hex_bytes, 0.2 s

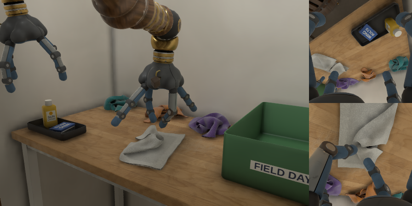R 11 246 759, -7 100 7, -57 -10 82, 25, tips 0 -22 179, 146 0 157, 0 23 179, -146 0 157. L -368 113 805, 11 98 17, -93 4 37, 180, tips 0 100 179, 99 0 179, 0 -99 179, -100 0 179. Base. Camera 339, 0 25 97, 100 0 0

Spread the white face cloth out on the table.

82082F7F882C7F98D1DEE800800800800800800800800800800800800800800800800800800141800800800800800800800800800800800800800800800
